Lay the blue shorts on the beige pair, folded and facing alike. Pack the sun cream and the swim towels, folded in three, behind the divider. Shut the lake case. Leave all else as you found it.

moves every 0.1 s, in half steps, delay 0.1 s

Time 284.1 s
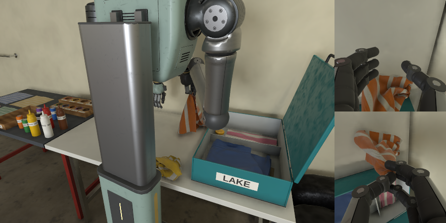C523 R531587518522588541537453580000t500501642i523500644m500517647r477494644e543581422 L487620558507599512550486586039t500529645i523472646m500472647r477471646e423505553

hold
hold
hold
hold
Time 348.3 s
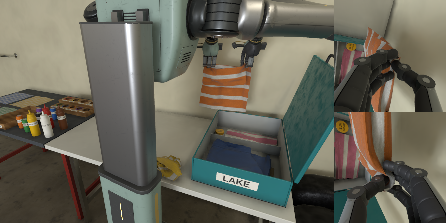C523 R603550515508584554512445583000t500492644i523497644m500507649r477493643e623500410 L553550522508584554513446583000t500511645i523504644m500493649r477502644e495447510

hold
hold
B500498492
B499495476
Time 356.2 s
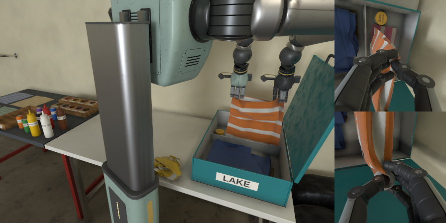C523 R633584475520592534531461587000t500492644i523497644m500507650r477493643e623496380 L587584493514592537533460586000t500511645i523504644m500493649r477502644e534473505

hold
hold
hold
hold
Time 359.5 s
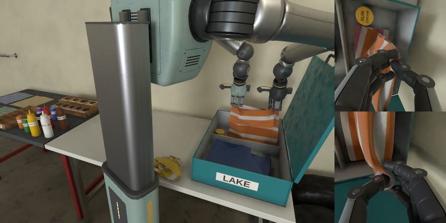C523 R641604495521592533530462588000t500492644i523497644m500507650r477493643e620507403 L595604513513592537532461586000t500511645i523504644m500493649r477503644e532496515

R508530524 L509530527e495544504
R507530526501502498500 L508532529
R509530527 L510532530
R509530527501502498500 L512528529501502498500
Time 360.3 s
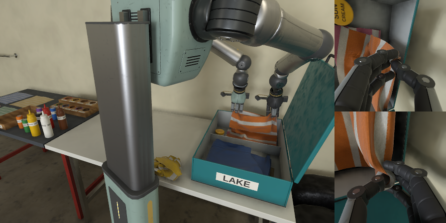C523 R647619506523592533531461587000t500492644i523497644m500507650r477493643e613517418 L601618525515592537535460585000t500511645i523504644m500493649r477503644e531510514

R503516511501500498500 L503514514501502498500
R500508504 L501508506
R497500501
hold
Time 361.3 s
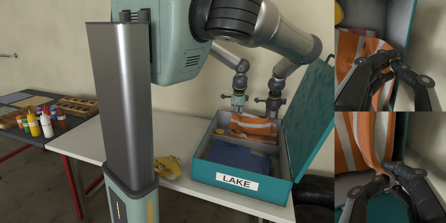C523 R648622509524591533531460586000t500492644i523497644m500507650r477493643e610520422 L602622528516591537535460584000t500511645i523504644m500493649r477503644e531514513

hold
hold
hold
R497486498498502499500 L492488505499500502500
R498478496497504501500 L490480505496502502500
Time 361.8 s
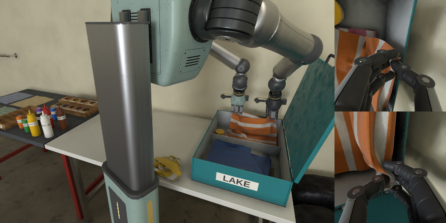C523 R648622509524591533531460586000t500492644i523497644m500507650r477493643e610520422 L602622528516592537535460584000t500511645i523504644m500493649r477503644e531514513

R493478489494506501500 L487480501494504501500
R488486481493506503500 L482488491493506503500
R485500474493506503500e500494500 L482500484493506503500
R482512468494504501500 L484510476496504502500
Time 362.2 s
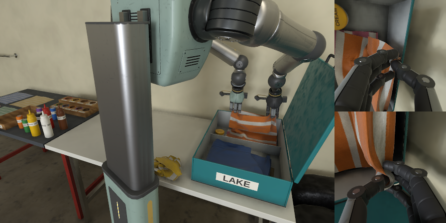C523 R647619506524593529536464586000t500492644i523497644m500508650r477493643e611518421 L600619528515593533539464585000t500511645i523504644m500493649r477503644e529510517

R485518467494502501500 L484520476496502502500
R487524468494502501500 L487524475493502503500
R486526473494502501500 L486528477493502503500
R486528477494502501500 L485528479496500502500
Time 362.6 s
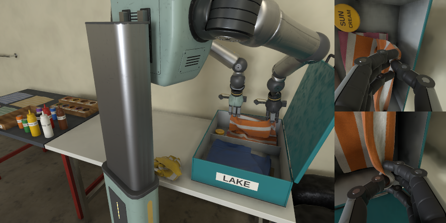C523 R644624499523594525538468587000t500492644i523497644m500508650r477493643e612518418 L598624522514595528542468585000t500511645i523504644m500493649r477502644e529512517

R486526477494502501500 L485528479496500502500
R485526474493502500500 L485526479493502503500
R485526474493502500500 L486526477493502503500
R487528475494502501500 L486528477493500503500
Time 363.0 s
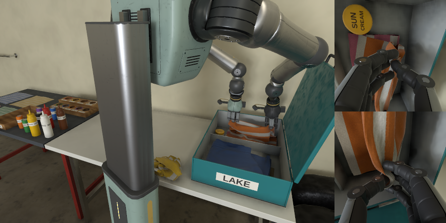C523 R641631494523595520539472588000t500492644i523497644m500508650r477493643e611522418 L595631517512596525543473586000t500510645i523504644m500493649r477502644e528517515

R487528475494502501500 L486528477494500501500
R485528474493502503500 L487526480494502501500
R485526474493502503500 L485528479495502504500e494532487
R485526474493502503500e490512508 L485528479495502504500
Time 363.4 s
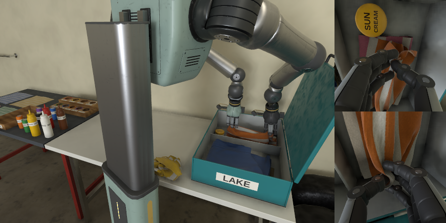C523 R639637489521597515541477588000t500492644i523497644m500508650r477493643e610525417 L593637512511597520544477587000t500510645i523504644m500493649r477502644e528521514

R487524475496502502500e494510510 L486526477494500501500
R489522479496502502500e491512506 L488522481494500501500
R490520482496502502500 L489518484496502502500
R491514485497502501500 L491514487496502502500
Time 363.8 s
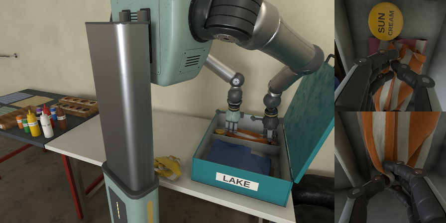C523 R636643484519597512543481588000t500492644i523497644m500508650r477493643e610527417 L591643508509598516545481587000t500510645i523504644m500493649r477502644e527527511

R494506491 L493508493
R498500496498500499500
hold
hold
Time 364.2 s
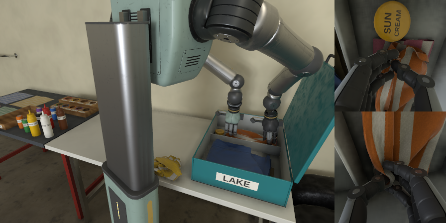C523 R636645482519598510544482588000t500492644i523497644m500508650r477493643e609529417 L590645506508599515546483587000t500510645i523504644m500493649r477502644e527528510

R497496498501498498500t500510495i500501500m500486494r500501501 L493496496501498498500
R493494496504496498500t500503497i500508501m500494495r500509502 L489494491504496498500t500496497i500493502m500505496r500493501
R493492493504496498500t500489500i500515502m500510498r500522503 L490492489507496497500t500509500i500481503m500490498r500486502
R495492492503496499500t500479501i500527503m500516498r500525502 L490492489t500518500i500476502m500482498r500473502
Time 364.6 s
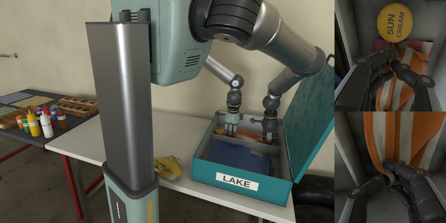C523 R635644482520597512542480589000t500492644i523500644m500509649r477498644e610528415 L589644505509598517544481588000t500510644i523501644m500492648r477499645e527528511

R495492492503498499500t500477502i500524502m500515498r500526502 L492492490501498498500t500520501i500474501m500484498
R493490496t500485501i500517501m500514499 L495490492t500514501i500483501m500485500r500484501
R495490497i500509500r500511500 L496490495i500489501m500492500r500491500
R496490495i500504500 L495490497
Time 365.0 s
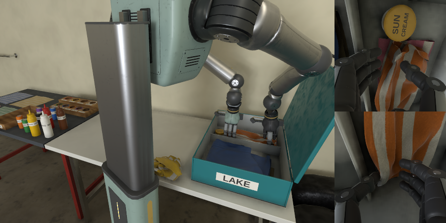C523 R635643481520597514541479589035t500472645i523525647m500525647r477525647e612527412 L588643503509598518543479588035t500528645i523475646m500475646r477476647e527527512

R496488495r500502500 L495490497t500501500i500498500
R495488497 L495488497
R497486498 L495488497
R497486498 L497486498
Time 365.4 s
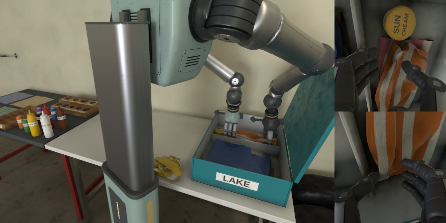C523 R634641480520597514541479589040t500470645i523528647m500528647r477528647e613526410 L588641503509598518543479588039t500529645i523472647m500472647r477472647e527526513

R496484500 L497484498
R497482498 L497484498
R497476498 L497480498
R497474498 L495474497
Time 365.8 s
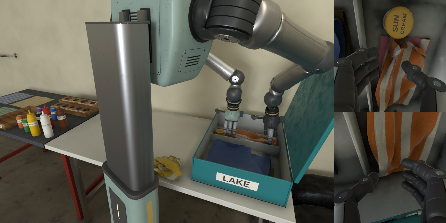C523 R634638479520597514541479589040t500470645i523528647m500528647r477528647e614524409 L588638502509598518543479588039t500529645i523472647m500472647r477472647e527524514

R497470498 L496470500
R496470500 L497470501
R497478501 L497480501
L496492500
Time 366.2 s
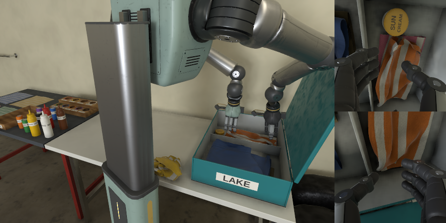C523 R634632479520597514541479589040t500470645i523528647m500528647r477528647e616521407 L588632502510598518543479588039t500529645i523472647m500472647r477472647e526521517

hold
hold
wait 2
L498498499
hold
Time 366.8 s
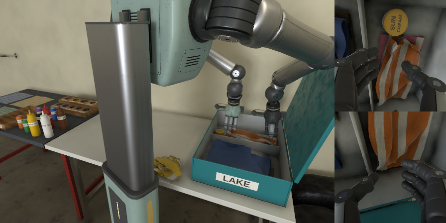C523 R634632479520597514541479589040t500470645i523528647m500528647r477528647e616521407 L588632502509598518543479588039t500529645i523472647m500472647r477472647e526520517

L498498499
hold
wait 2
Le499510497
Le487530501
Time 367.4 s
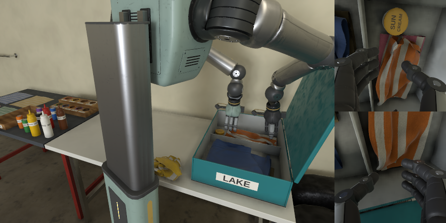C523 R634632479520597514541479589040t500470645i523528647m500528647r477528647e616521407 L588632502509598518543479588039t500529645i523472647m500472647r477472647e527520517

L496498500e479546503
Le476552501
Le479548496
Le479548492
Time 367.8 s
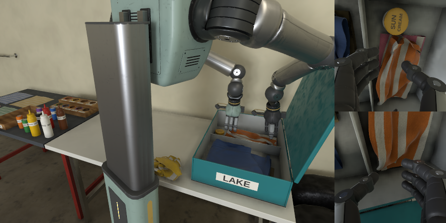C523 R634632479520597514541479589040t500470645i523528647m500528647r477528647e616521407 L588632502509598518543480588039t500529645i523472647m500472647r477472647e522528518

Le479548489
Le480544487
Le482542484
Le483542482
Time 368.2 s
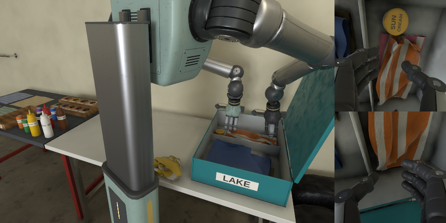C523 R634632479520597514541479589040t500470645i523528647m500528647r477528647e616521407 L588632502509598518543480588039t500529645i523472647m500472647r477472647e517538516

Le482542479
Le482540477
Le484538473
Le482538472
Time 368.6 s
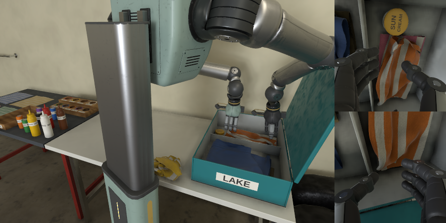C523 R634632479520597514541479589040t500470645i523528647m500528647r477528647e616521407 L588632502509598518543480588039t500529645i523472647m500472647r477472647e512548512

Le478548463
L493500500t500499500i500501500m500501500r500501500e481540467
L501498506500498500500t500495500i500505500m500504500r500504500e489528472
L502506508t500492500i500508500m500508500r500508500e503504488
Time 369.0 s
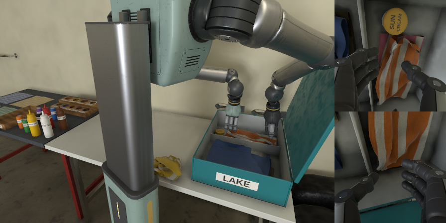C523 R634632479520597514541479589040t500470645i523528647m500528647r477528647e616521407 L588631502510598518543479588039t500529645i523472647m500472647r477472647e508555507

L512502515497500501500t500489500i500511500m500510500r500511500e515484502
L514506518496500502500t500494500i500504500m500504500r500505500
L515506521496498502500t500495498i500503499m500502499r500502499
L517506522494498501500t500498500i500502500m500502500r500502500
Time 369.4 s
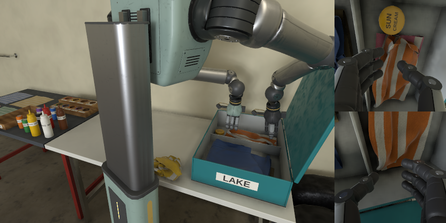C523 R634632479520597514541479589040t500470645i523528647m500528647r477528647e616521407 L591633505508598516543482589022t500521645i523481647m500481647r477481647e510555506

L515508521494498501500t500496500i500505500m500504500r500505500
L513508520r500504501
L513512520497500501500t500499500i500501500m500500501r500501500
L512514519494500501500t500495498i500503499m500503499r500503499
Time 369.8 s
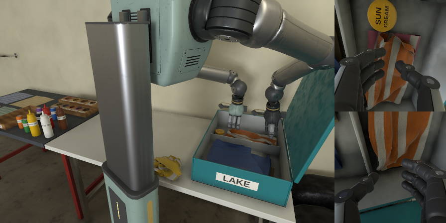C523 R634632479520597514541479589040t500470645i523528647m500528647r477528647e616521407 L595635510506599513542486590016t500517645i523485647m500483646r477484647e515550506

L510516518t500499500i500501500m500502500r500502500
L508518517497500501500t500497499m500502499r500502499
L505520515497500501500t500495498i500503499m500503499r500503499
L503522507497500501500t500501501i500500501m500500501r500500501
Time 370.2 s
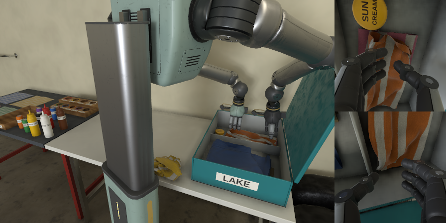C523 R634632479520597514541479589040t500470645i523528647m500528647r477528647e616521407 L598640514504599510542489590012t500515644i523486646m500485646r477486646e520545504

L497524501497500501500t500501501i500501500m500500501r500500501e524484473
L491524492496500502500t500503502i500499501r500499501e511496479
L483518485496500502500i500499500e495514490
L482510479497500501500e484522499
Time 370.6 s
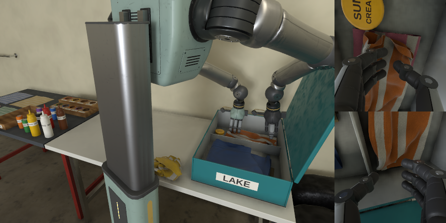C523 R634632479520597514541479589040t500470645i523528647m500528647r477528647e616521407 L599645515503600507542492590011t500515644i523487647m500486647r477487647e524542499

L482502477498500499500e483522504
L478498475497500501500e483518504
L479496473497500501500
L481496474
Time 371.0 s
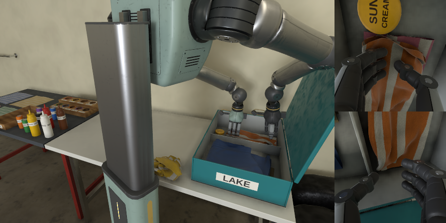C523 R634632479520597514541479589040t500470645i523528647m500528647r477528647e616521407 L595647509502600505542494590012t500516645i523486647m500486647r477487647e520548500

L481496474497500501500
L483492475
L485484483500500500500
L491474492504500498500
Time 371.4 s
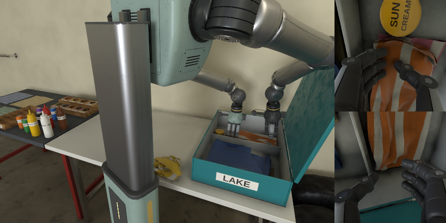C523 R634632479520597514541479589040t500470645i523528647m500528647r477528647e616521407 L592647504502600504542496591012t500516645i523486647m500486647r477487647e515553500

L495470497507500497500
L496472500507500497500
L497476501504500498500
L497480501503500499500
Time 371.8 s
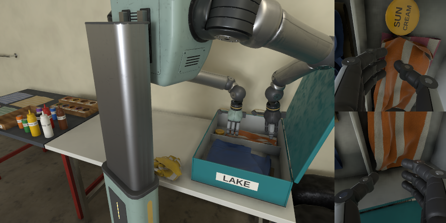C523 R634632479520597514541479589040t500470645i523528647m500528647r477528647e616521407 L591641503504600508542491590012t500516645i523486647m500486647r477487647e512555502

L498488499503500499500
hold
hold
hold
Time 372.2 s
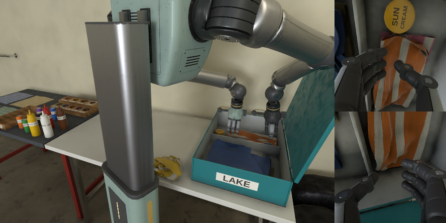C523 R634632479520597514541479589040t500470645i523528647m500528647r477528647e616521407 L592639503505599510542489590012t500516645i523486647m500486647r477487647e511556502

R496490500 L501498506501500498500
R493480500 L510498511502500497500
R490472501e505482503 L514498516501500494500
R488468500 L517496518501500494500
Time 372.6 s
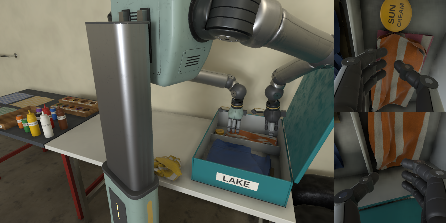C523 R633629479520597514541479589040t500470645i523528647m500528647r477528647e616520406 L593639504506599511542488590012t500516645i523486647m500486647r477487647e512555502

R487466499 L519496522503500495500
R488466500 L522498521504498493500
R488468500 L522500518503500492500
R488470500 L521502520504500490500
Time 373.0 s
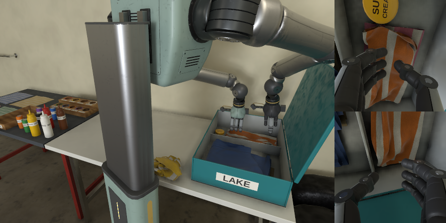C523 R631622479520597514541479589040t500470645i523528647m500528647r477528647e618516405 L599639509510599513541484590012t500516645i523486647m500486647r477487647e514553504

R491474499 L521504520505500492500
R491478499 L519508519505500492500
R490480501 L522506518504500490500
R492482502 L519508519504498490500
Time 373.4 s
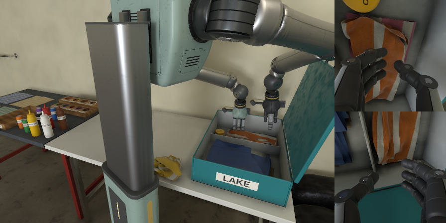C523 R630617479520597514541479589040t500470645i523528647m500528647r477528647e619513404 L604641514516597516540479589012t500516645i523486647m500486647r477487647e515551504

R493482500 L515512517504498490500
R493484500 L509518515504500493500
R494488501 L496520514
R496492500 L485520512
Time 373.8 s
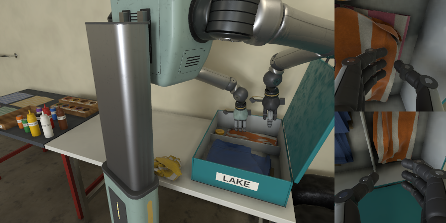C523 R629614479520597514541479589040t500470645i523528647m500528647r477528647e619512403 L608644517521596519538475589012t500516645i523486647m500486647r477487647e517549503

R496494500 L474512512500500500500
L469504516499500502500
R496496500 L465500518
L466500516501500503500
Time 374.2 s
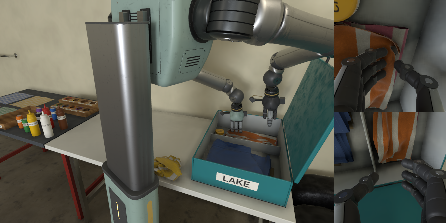C523 R628613479520597514541479589040t500470645i523528647m500528647r477528647e619511403 L603647521520596518538475589012t500516645i523486647m500486647r477487647e514551505

R497496498 L467498515501500503500
R497496498 L468494513501500503500
R498496499503498507500 L473484509500500504500
R498496499506498513500 L482472503
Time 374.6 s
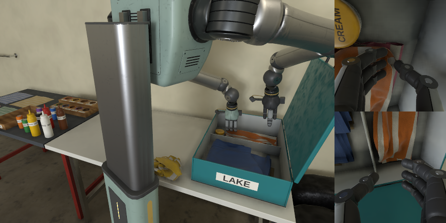C523 R628613479519597514541479589040t500470645i523528647m500528647r477528647e619511403 L596647524518597519539475589012t500516645i523486647m500486647r477487647e508554510

R499496497508498517500 L489466498501500503500
R498496499508498517500e503498483 L494466494
R499498497507500516500 L499466494501500503500
R500498500508500514500 L496470495
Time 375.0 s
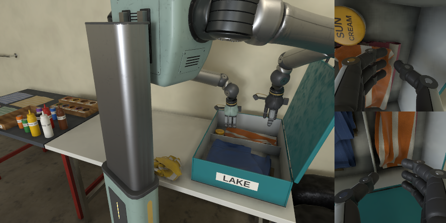C523 R628613479507598520542479588040t500470645i523528647m500528647r477528647e620511398 L595640523516597519539476589012t500516645i523486647m500486647r477487647e506554512

R498498499506500513500 L496474495502500501500
R498496499505500510500 L497480498
L497488498
hold
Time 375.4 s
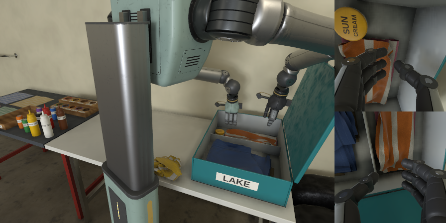C523 R628612479498597524544480587040t500470645i523528647m500528647r477528647e621512395 L595635523516597520540475588012t500516645i523486647m500486647r477487647e506554513

hold
hold
R498510503497498498500t500504500i500497500m500497500r500496500 L496496491498500503500t500503500i500497500m500497500r500496500
R500524507492498495500t500505500i500495500m500495500r500495500 L496494481496500507500t500506500i500494500m500494500r500493500
R503536511488500493500t500501500i500499500m500499500r500499500 L496492472493500507500t500509500i500492500m500492500r500491500
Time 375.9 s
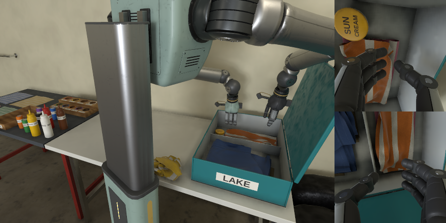C523 R629613479498597523543480588039t500471645i523528647m500528647r477527647e620512396 L594635522514597519540477589013t500516645i523485647m500485647r477486647e506554512

R503544514486500492500t500505499i500498500m500498500r500498500 L495492466492500509500
R503548514485500493500t500501500 L492494464491500511500i500496500
R502548515484500492500t500503500 L492494460489500510500
R501544513484500495500t500507498i500496499m500496499r500496499 L494500461487500509500
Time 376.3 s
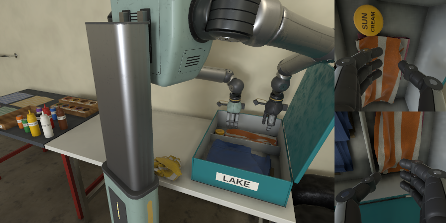C523 R630623482503599513542487590032t500475645i523525646m500525647r477524647e617516408 L594634515508599513541485590028t500524645i523478647m500478647r477478647e511552508

R501540513485500498500t500501500i500499500m500499500r500499500 L494504461489500507500
R503534511487500499500t500499500 L493504465490500505500
R499524506489500498500t500497501 L493502474492500505500
R498510503 L495500485
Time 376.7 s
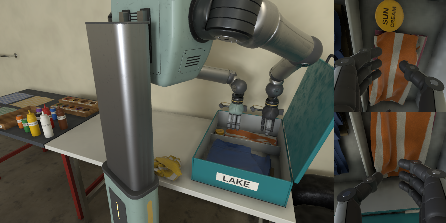C523 R632633485505600502542496591028t500478644i523523646m500523646r477522646e609522423 L593635506502600505542494591030t500525645i523477647m500477647r477477647e515551503

R497500501498500499500
hold
R497498498
R497500498
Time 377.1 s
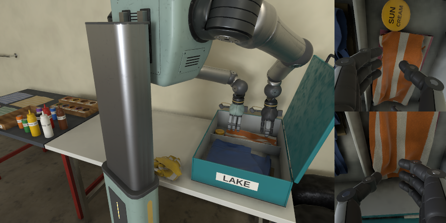C523 R632634485506600499542498591030t500476645i523523646m500523646r477523647e606523427 L593635505501600504542496591030t500525645i523477647m500477647r477477647e516551502

R497506498 L497506501
R497514498 L496516500
R497522498 L495524497
R497526498 L496526495
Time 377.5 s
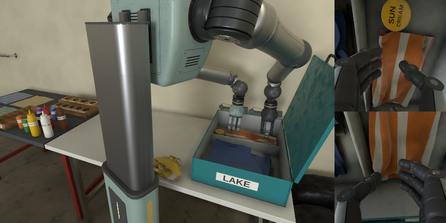C523 R632636485506600499542499591030t500476645i523523646m500523646r477523647e605524427 L593637505501600504542496591030t500525645i523477647m500477647r477477647e516551502

R497526498 L496528495
R495524497 L495526497
R496520500 L492522497
R497516498 L494516499
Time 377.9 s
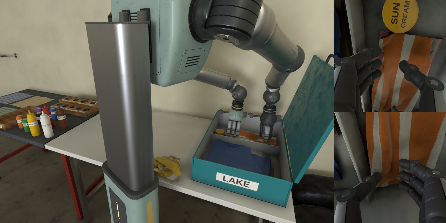C523 R632642485506600499542498591030t500476645i523523646m500523646r477523647e602529429 L593644504501600504542496591030t500525645i523477647m500477647r477477647e517551501

hold
hold
hold
L497498498
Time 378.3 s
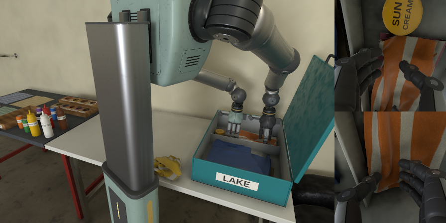C523 R632645485506600499542498591030t500476645i523523646m500523646r477523647e600530431 L593646504501600504542496591030t500525645i523477647m500477647r477477647e517551500

hold
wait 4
R495500497498500503500 L497500501497500501500
R495506497496500507500 L497502501493500503500
R494512494495500508500e444520552 L497504501491500504500
